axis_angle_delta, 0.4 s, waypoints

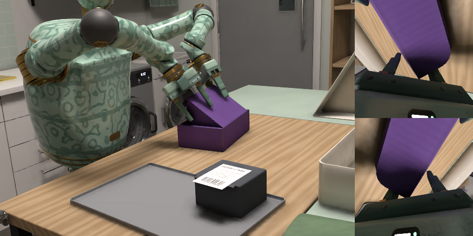R 494 -7 117, 54 12 -83, 59 65 48, 66. L 493 166 118, 53 -12 -84, -60 64 -47, 66. Base. Camera 1077 -1191 459, -47 84 -26, 88 47 -6

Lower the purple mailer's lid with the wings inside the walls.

right position: 0.3 -0.5 0.4; rotation: -0.66 0.49 -0.57 0.2; gripper: 6.4
left position: 0.0 0.0 0.0; rotation: 0.09 0.39 -0.92 0.3; gripper: 6.6
base: 0.0 0.0 0.0
